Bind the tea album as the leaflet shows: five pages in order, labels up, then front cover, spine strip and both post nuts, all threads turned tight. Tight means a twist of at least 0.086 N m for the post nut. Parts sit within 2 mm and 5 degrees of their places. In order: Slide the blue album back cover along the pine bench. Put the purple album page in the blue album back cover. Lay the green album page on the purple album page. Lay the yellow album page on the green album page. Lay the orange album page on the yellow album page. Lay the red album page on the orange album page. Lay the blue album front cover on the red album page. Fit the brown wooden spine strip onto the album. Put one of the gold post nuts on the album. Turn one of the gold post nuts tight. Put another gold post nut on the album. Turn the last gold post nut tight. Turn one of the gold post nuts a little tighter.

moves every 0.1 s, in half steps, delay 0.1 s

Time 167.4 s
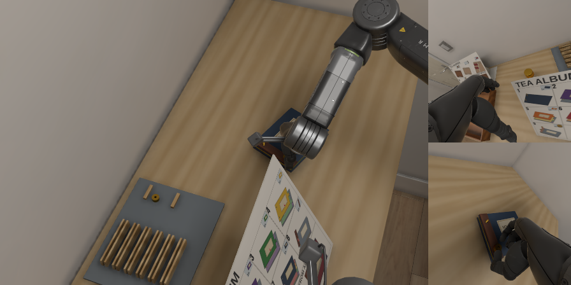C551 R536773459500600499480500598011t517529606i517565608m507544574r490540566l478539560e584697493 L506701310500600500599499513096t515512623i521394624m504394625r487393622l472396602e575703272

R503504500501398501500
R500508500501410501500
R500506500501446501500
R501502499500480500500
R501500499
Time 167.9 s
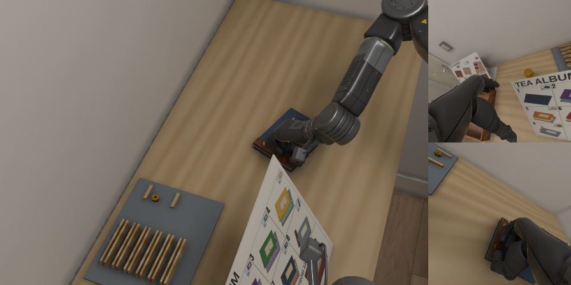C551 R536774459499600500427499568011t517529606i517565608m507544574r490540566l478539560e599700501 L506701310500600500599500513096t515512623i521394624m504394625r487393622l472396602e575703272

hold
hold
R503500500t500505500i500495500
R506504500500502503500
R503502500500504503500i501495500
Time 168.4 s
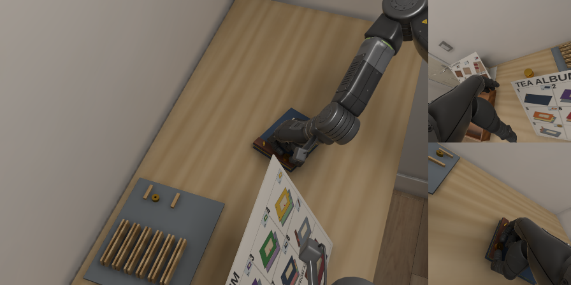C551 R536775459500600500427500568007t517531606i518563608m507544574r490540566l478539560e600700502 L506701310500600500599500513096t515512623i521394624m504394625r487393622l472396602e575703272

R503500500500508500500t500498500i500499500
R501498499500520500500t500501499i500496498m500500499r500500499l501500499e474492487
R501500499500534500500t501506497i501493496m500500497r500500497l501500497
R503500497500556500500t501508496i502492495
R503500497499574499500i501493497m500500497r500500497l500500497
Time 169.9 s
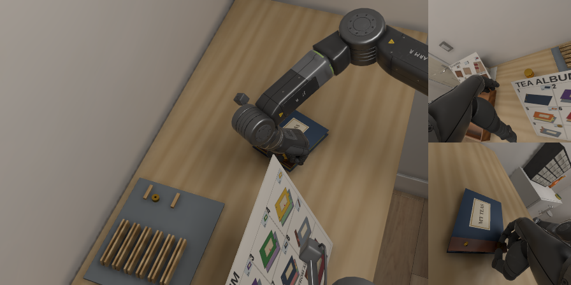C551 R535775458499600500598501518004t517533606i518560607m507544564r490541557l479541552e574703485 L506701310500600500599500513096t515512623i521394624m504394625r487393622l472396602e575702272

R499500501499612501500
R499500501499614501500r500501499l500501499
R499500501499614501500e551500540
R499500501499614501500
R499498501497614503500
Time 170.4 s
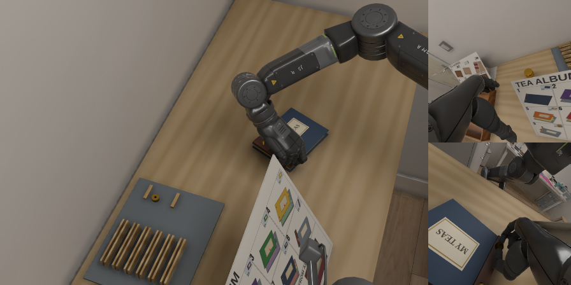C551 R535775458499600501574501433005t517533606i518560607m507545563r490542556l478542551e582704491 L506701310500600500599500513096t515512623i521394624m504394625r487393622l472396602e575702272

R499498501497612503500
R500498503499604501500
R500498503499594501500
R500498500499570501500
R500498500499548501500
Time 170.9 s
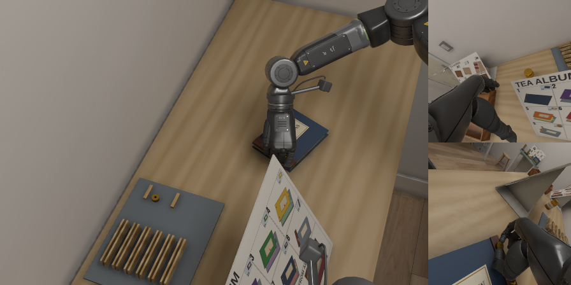C551 R534775459500600500492500400005t517533606i518560608m507545563r490542556l478542551e601704502 L506701310500600500599500513096t515512623i521394624m504394625r487393622l472396602e575702272

R500498500500526503500
hold
hold
hold
R506496497500498500500t501504498i501496498
R509494497500492500500t499500500i500499500
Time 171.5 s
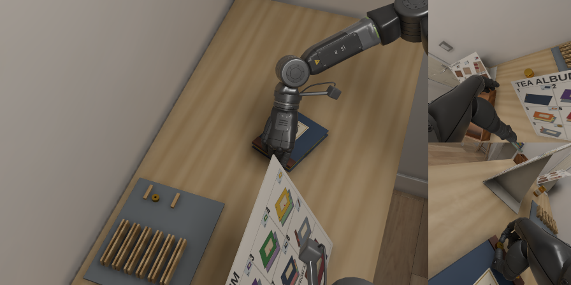C551 R534775459499600500476500403005t517533606i518560608m507545563r490542556l478542551e607703504 L506701310501600500599499513096t515512623i521394624m504394625r487393622l472396602e575702272

R509486497500468500500t500499500i500501500
R506480497500440500500t500498501i500502500
R502482496501416501500t500497500i500502499e429498474
R502492496503400500500i499503500m500499503r500499502l500499501
R502496496503390500500m500499507r500497503l501497503
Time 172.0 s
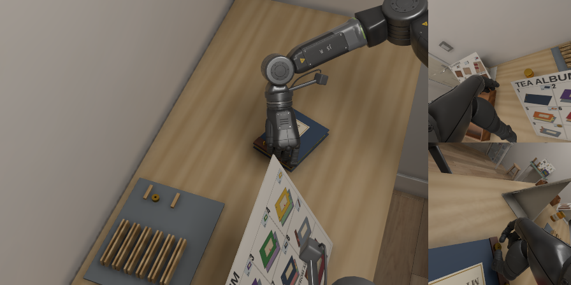C551 R535773458498600500524500403009t517530607i518563608m507545563r490542556l478542551e600703502 L506701310500600500599500513096t515512623i521394624m504394625r487393622l472396602e575702272

R504500496503390500500i500502500m500498507r500499506l500499504
R506498497503388500500t501499500i500501500m499500506r500499504l500499503
R504496499503390500500m499500505r500500503l500499505
R504496499504390499500r500500502e447492459
R504498499504390499500r500500502l501500504
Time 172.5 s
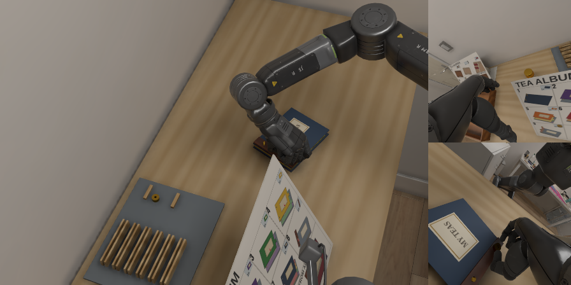C551 R536773458498600499594502467011t518529606i518565608m506543573r490540562l478539557e581704491 L506701310500600500599500513096t515512623i521394624m504394625r487393622l472396602e575702272

R504498499503388500500r500500502
R504498499503388500500r500500502e481482482
R503498500503390500500r500500502e485472487
R503498500503392500500
R503498500503390500500
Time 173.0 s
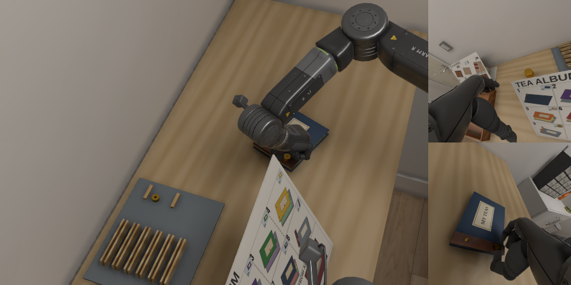C551 R536773458499600499579501562011t518528606i518565608m506543574r490540565l479539560e574699485 L506701310500600500599500513096t515512623i521394624m504394625r487393622l472396602e575702272

R501498501501390501500e522486518
R503498503501392501500
R504498502501392501500
R503500500503392500500
R500498500503392500500
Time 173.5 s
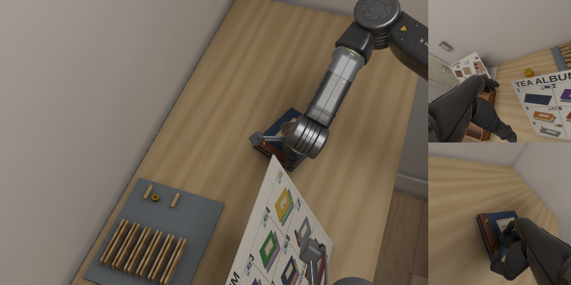C551 R536773459499600499491501600011t518528606i518565608m506543574r490540566l479539560e581696491 L506701310501600500599499513096t515512623i521394624m504394625r487393622l472396602e576702272

R500504500501398501500
R500508500500412503500
R501506501501446501500
R503502500501478501500
hold
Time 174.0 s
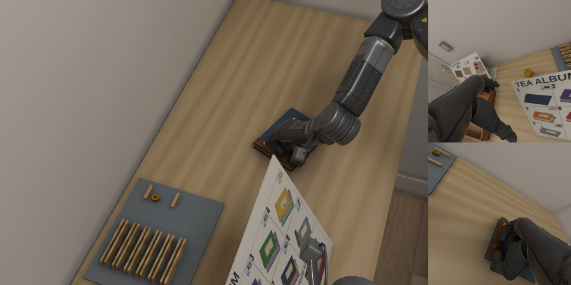C551 R536774459499600500427499568011t518528606i518565608m506543574r490540566l479539560e599699501 L506701310500600500599500513096t515512623i521394624m504394625r487393622l472396602e576702272

hold
R500496500
R501498501t500505500i501495500
R503500500499502499500
R503502500i501495500
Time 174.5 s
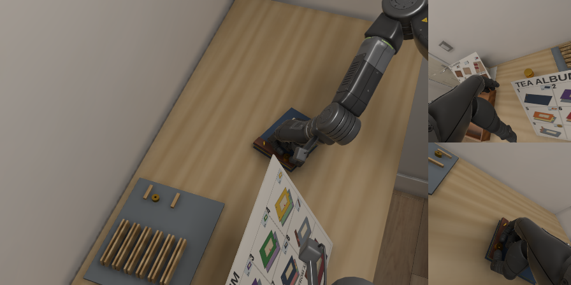C551 R536775459499600500427499569007t518531606i518563608m506543574r490540566l479539560e599699501 L506701310500600500599500513096t515512623i521394624m504394625r487393622l472396602e576702272

R501500499500502500500t500498500i500497500
R501500499500508500500t500503497i500495497m500500499r500500499l500500499
R501500499500516500500t501510495i502490494m500500497r500500497l500500497
R501498499500532500500t502515493i503486492
R501500499500550500500m500500497r500500497l501500497
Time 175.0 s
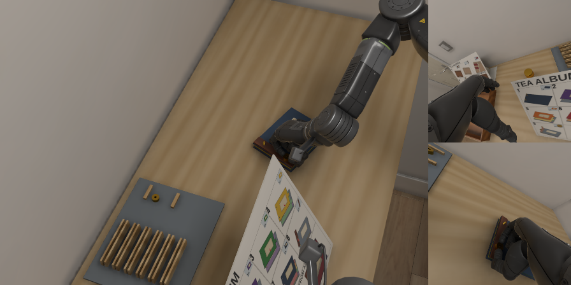C551 R536775459499600500434500575005t518532606i519560607m506543572r490540564l479540558e598699501 L506701310500600500599500513096t515512623i521394624m504394625r487393622l472396602e576702272

R500500497500568500500t502516492i500485491m501500497r500500497
R502502496500586500500i496486492m501500497r500500497l501501498e428492458
R502502496500594500500m500500497r500500497l500500498
R503502497500596497500
R503504497499596499500t505515492i502484491m500500497r500501497l500500498
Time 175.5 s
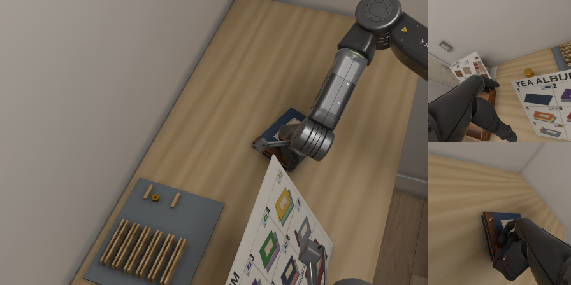C551 R536775459499600500497500600003t516533606i520560608m506543567r490540559l479540554e582698492 L506701309501600500599499513096t515512623i521394624m504394625r487393622l472396602e575703272

R501504499499598499500
R501504499499598499500
R501504499499598499500m500501498r499501499l500501498
R500504497500598500500e483510485
R499504499500596500500
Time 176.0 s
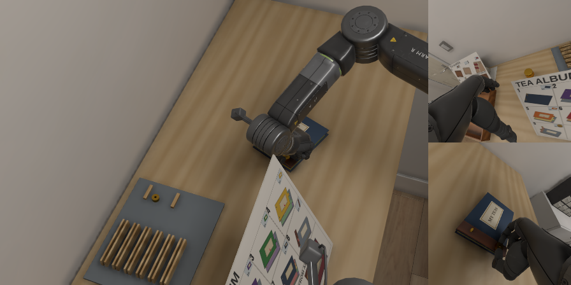C551 R536775458499600500575501566004t517533606i518560608m507544564r490541557l479541552e574701485 L506701310500600500599500513096t515512623i521394624m504394625r487393622l472396602e575702272

R499504499500596500500m500501499r500502499l500501499
R499504499497596500500
R499504499497598500500
R499504501499598501500
R499504501500592500500e532502525
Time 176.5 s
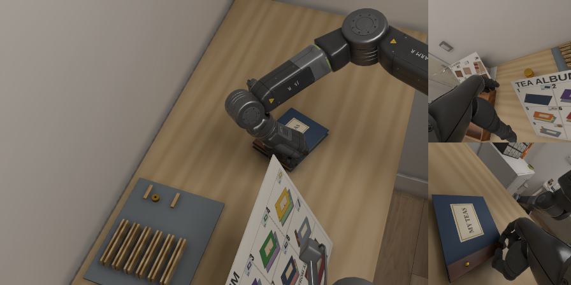C551 R535775458500600500599500485005t517533606i518560608m507545562r490543556l478542550e575704486 L506701310500600500599500513096t515512623i521394624m504394625r487393622l472396602e575703272

R499504501500582500500
R499504501499570501500
R500502500499556501500
R500502500500536500500
hold
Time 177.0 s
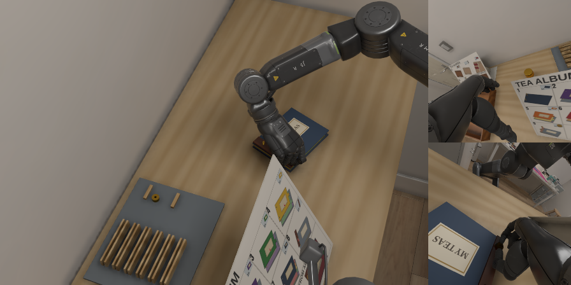C551 R535775458500600500571500429005t516533606i518560608m507545562r490543556l478542550e584704493 L506701310500600500599499513096t515512623i521394624m504394625r487393622l472396602e575702272

hold
R500504500500502503500
hold
hold
R500504500500522500500
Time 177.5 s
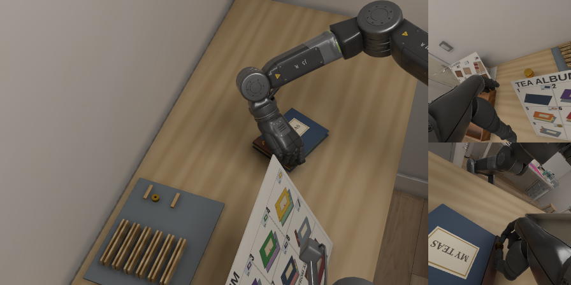C551 R535775458499600499569500428005t516533606i518560608m507545562r490543556l478542550e585704494 L506701310500600500599500513096t515512623i521394624m504394625r487393622l472396602e575702272

R500504500500542500500
R501504501500550500500
R500502503500544500500
R500502503500528500500
hold
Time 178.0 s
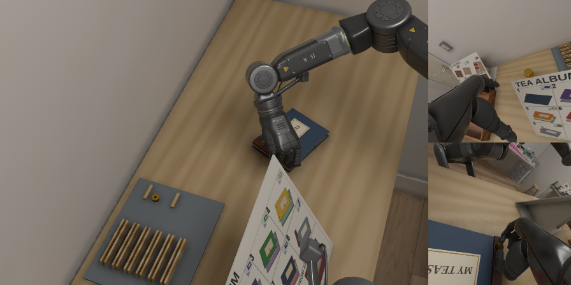C551 R535775458500600499543499410005t515533606i518560608m507545562r490543556l478542550e590704497 L506701310500600500599500513096t515512623i521394624m504394625r487393622l472396602e575702272

R501504499501504501500
Rt507515492i503484490
hold
R503502500500500500500t503508497i501491496
R503498500500498500500t498500500i498499500
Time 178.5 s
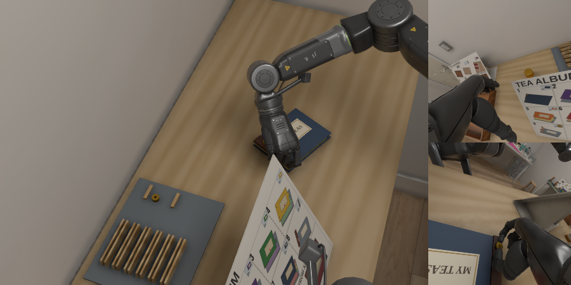C551 R534775458500600500540500408004t517533606i521560608m507545562r490543556l478542550e591704498 L506701310501600500599499513096t515512623i521394624m504394625r487393622l472396602e575702272

R503492500501482501500t498499500i498501500
R501482499500454503500t499498500i499502500
R503482497501428501500t500497501i499503500e454492472
R503488497501408501500t500496500i499505500m500499502r500499501l500499501e442492462
R503494497501396501500t501498500m500499506r500499502l501497503e440494457
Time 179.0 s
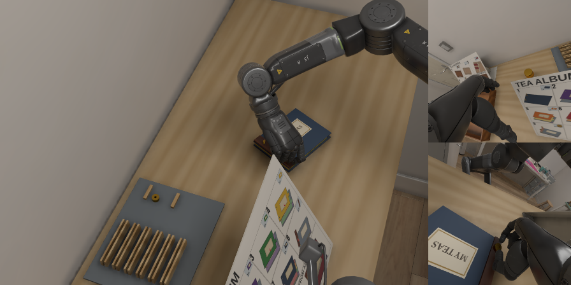C551 R535773458499600500571500430009t515530607i518563609m507545562r490543556l478542550e586704495 L506701310500600500599500513096t515512623i521394624m504394625r487393622l472396602e575702272

R503496497503392500500t502499499i500502499r500498506l500499504
R504498499503394500500t502500500i500500499m500500506r500499504l500499503
R504498499503392500500m500500506r500499507l501499505
R504498499503392500500l501499504e479488481
R503498500503394500500m500500503r500499503l501500504e483472485
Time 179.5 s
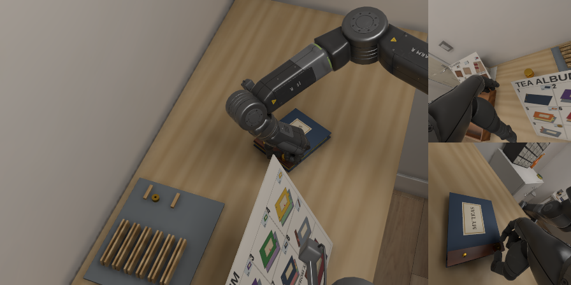C551 R535773458499600499598501519011t517528606i518565607m507544572r490540564l479539557e575702486 L506701310501600500599499513096t515512623i521394624m504394625r487393622l472396602e575702272

R503496500503394500500r500500501
R504496502501396499500r500500501l500500501
R504500502500400500500e514486512
R503508500501404501500
R501510499501426501500
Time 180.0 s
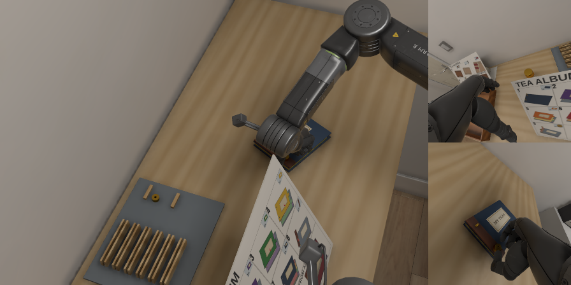C551 R535773459499600499542501591011t517528606i518565607m507544574r490540566l479539559e575697486 L506701310500600500599500513096t515512623i521394624m504394625r487393622l472396602e575702272

R501504499501464499500
R501500499
hold
hold
R504498499t500503500i500498500
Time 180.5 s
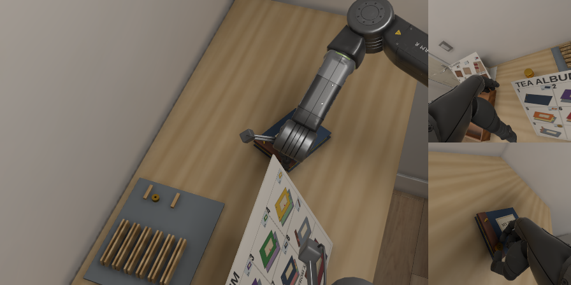C551 R535774459500600500518500598011t517528606i518565607m507544574r490540566l479539559e577697488 L506701310501600500599499513096t515512623i521394624m504394625r487393622l472396602e575702272

R504500499499502501500t500505500i500495500
R503502500499504501500
R503500500500504500500t501503500i501495500
R501498499500506500500t501497500i501495500
R501498499501510501500t501500499i501498499
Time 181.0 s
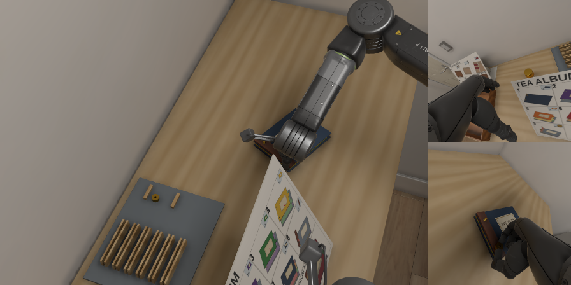C551 R536775459500600499521501598005t517532607i518560608m507544574r490540566l479539559e577697488 L506701310500600500599500513096t515512623i521394624m504394625r487393622l472396602e575702272

R501500499501510501500t501507496i501493495m500500498r500500497l500501498
R501502499500510500500t501514493i502489493m500500497l501500497
R501502499500512500500t501515492i502487492m500500497r500500497l501501497
R501502499500514500500t502516492i503485492m500500497r500500497l501501498
R501502499500514500500m500500497r500500497l500500498
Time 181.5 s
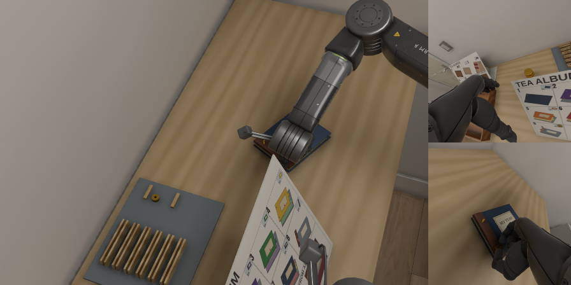C551 R535775459499600500530500595004t517533606i518560607m507544571r490540563l479540556e576697487 L506701310500600500599500513096t515512623i521394624m504394625r487393622l472396602e575702272

R503502500499512499500m500500497r500500497l500500498
R503502500499512499500m500500497r500500497l500500498
R504502499500510500500
R504502499500506500500m500500497r500501497l500501498
hold
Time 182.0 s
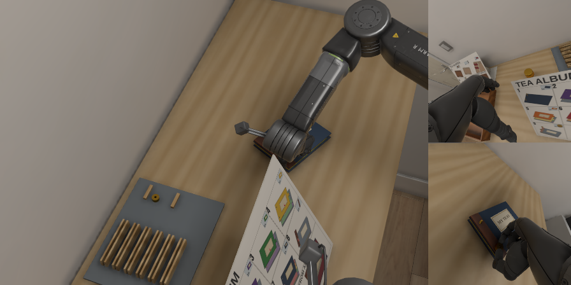C551 R535775459499600500540501592004t516533606i518560608m507544566r490540559l479540553e575698486 L506701310500600500599499513096t515512623i521394624m504394625r487393622l472396602e575702272

hold
R501502499500522500500m500501498r499501499l500501499
R501502499500544500500
R501502499500550500500
R501504499500542500500t505515492r500502499
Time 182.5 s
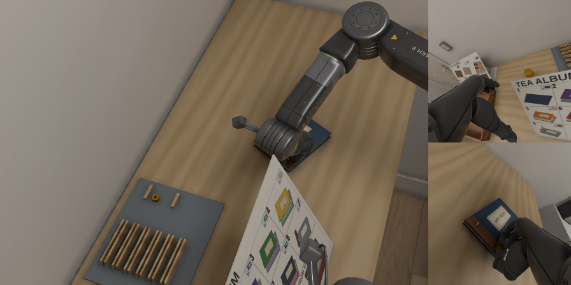C551 R535775458499600500557501582005t515533606i518560608m507545563r490542556l478542551e574698485 L506701310500600500599500513096t515512623i521394624m504394625r487393622l472396602e575702272

R503502500500526500500
hold
R501502501500504500500
hold
hold
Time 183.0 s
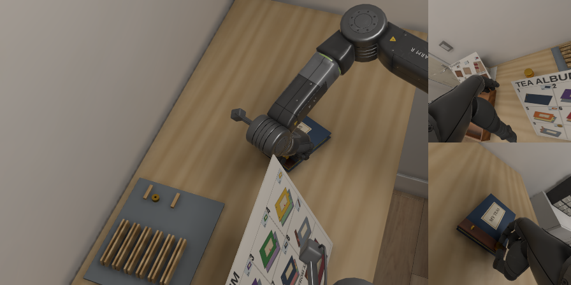C551 R536775458499600500569501572005t515533606i518560608m507545563r490543556l478542551e573699485 L506701310500600500599500513096t515512623i521394624m504394625r487393622l472396602e575702272

Rt503508497i502492496
Rt499500500i500499500
Rt500499500i500501500
Rt500498500i499502500
R501500501t501497501i500502500
Rt500496501i499503500
Rt501493502i499508500m500499504r500498504l501498502
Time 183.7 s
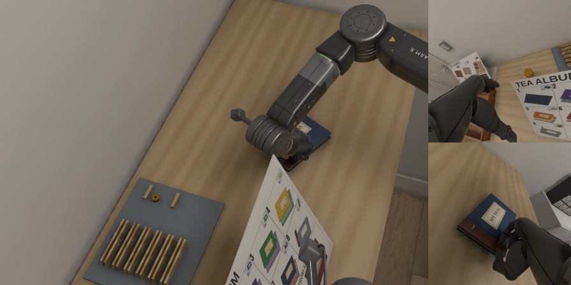C551 R535775458499600500569501572008t515530607i518562608m507545563r490543556l478542551e573700485 L506701310501600500599499513096t515512623i521394624m504394625r487393622l472396602e575702272

Rt501494500i499506499m500499506r500499503l500499502
Rt502498499m500500506r500498507l500498505
Rm500500506r500500504
R501496499i500499500m500499505r500500504
R501494499r500500502l501500502
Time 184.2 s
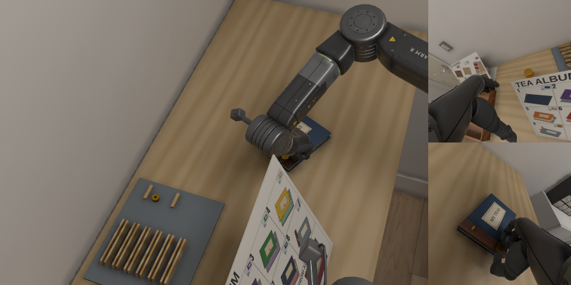C551 R535776459499600500569501572016t516525606i517569607m507544571r490541562l478539556e573700485 L506701310500600500599500513096t515512623i521394624m504394625r487393622l472396602e575702272

R501492499m499500502r500500502
R503492497l500500502
R503484497r500499501l500500502
R501470499r500499501e501484501
R492462497497512500500r500499501
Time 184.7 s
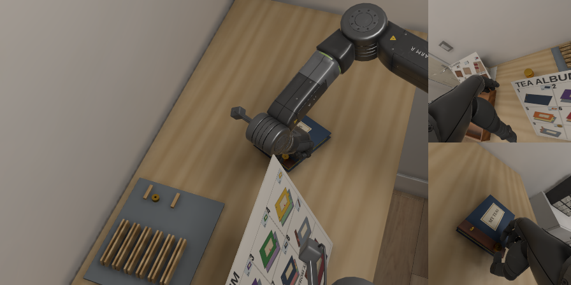C551 R535772458499600500569501572015t517526606i517568607m506544574r490541565l478539559e574698485 L506701310500600500599500513096t515512623i521394624m504394625r487393622l472396602e575702272

R478464491494530500500
R461472485492550500500e473484471
R445480483489564500500e467484462
R437484480487570501500
R438490478489572503500
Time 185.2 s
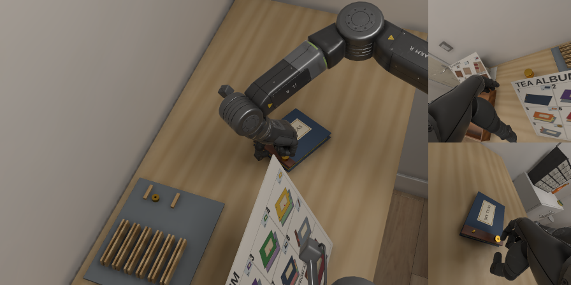C551 R526766455498600493592504540015t517526606i517568607m506544574r490540566l478539560e570695480 L506701310500600500599500513096t515512623i521394624m504394625r487393622l472396602e575702272

R438492478489572503500
R436492478489574505500
R434494477487574507500
R434494477488572508500
R437496477490572507500
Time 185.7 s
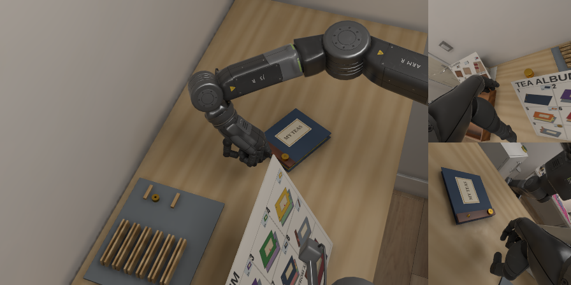C551 R508765449488598487596508474015t517526606i517568607m506544574r490540566l478539560e562699471 L506701310500600500599500513096t515512623i521394624m504394625r487393622l472396602e575702272

R437496477490572507500
R437496477490572510500
R436496476491572511500
R437498477491574511500
R437500474491574511500
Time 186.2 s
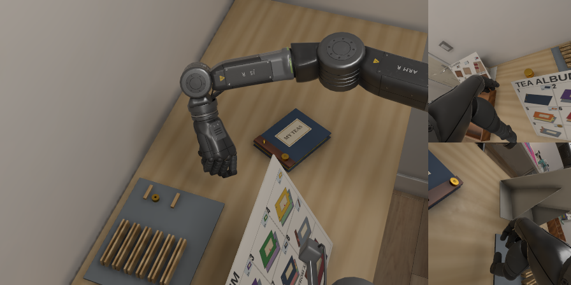C551 R490764443475596491559508420015t517526606i517568607m506544574r490540566l478539560e560703467 L506701310500600500599500513096t515512623i521394624m504394625r487393622l472396602e575702272

R437500474491572511500
R438502476494572511500
R437504474495574513500
R436504473495574513500
R437508471497572514500
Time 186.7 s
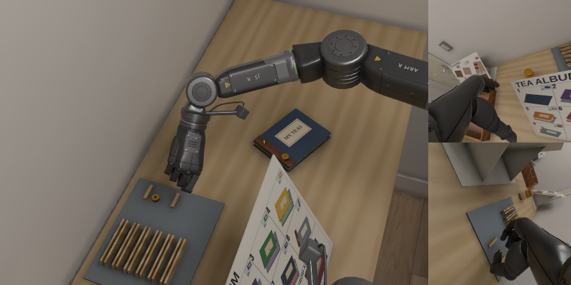C551 R472766438465594506496505400015t517526606i517568607m506544574r490540566l478539560e561704470 L506701310500600500599500513096t515512623i521394624m504394625r487393622l472396602e575702272

R439512473497570514500
R450514476498560513500
R468514484498544510500
R488510490500524508500
R497504494
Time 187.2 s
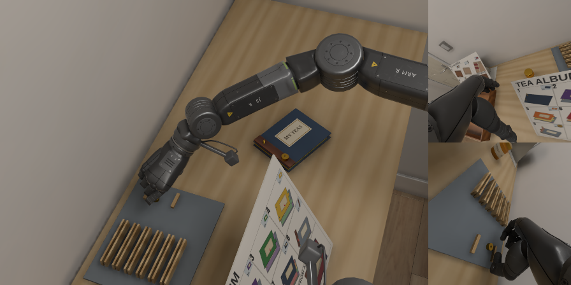C551 R459770433465591522447500415015t517526606i517568607m506544574r490540566l478539560e558702465 L506701310501600500599499513096t515512623i521394624m504394625r487393622l472396602e575702272

R501498499
hold
hold
R496512501501500499500
R489524503
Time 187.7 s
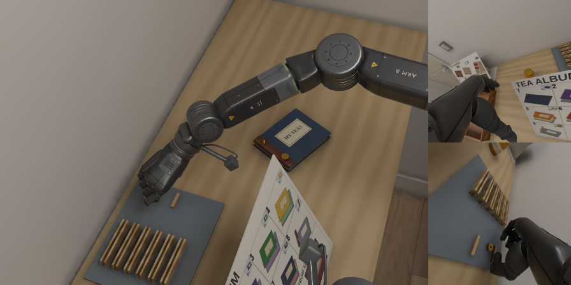C551 R459770433464590523445499416015t517526606i517568607m506544574r490540566l478539560e558701464 L506701310500600500599500513096t515512623i521394624m504394625r487393622l472396602e575702272

R489534503
R493534501
R499528501
R501518499
R503506500500500500500
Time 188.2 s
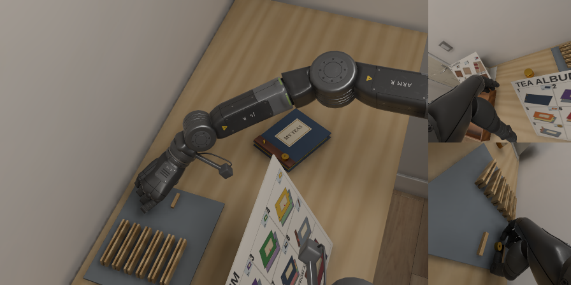C551 R456779434465591523445500416015t517526606i517568607m506544574r490540566l478539560e556709459 L506701310501600500599499513096t515512623i521394624m504394625r487393622l472396602e575702272

hold
hold
Rt501502500i500498501
Rt501505500i500496501
hold
R503500500i500495500
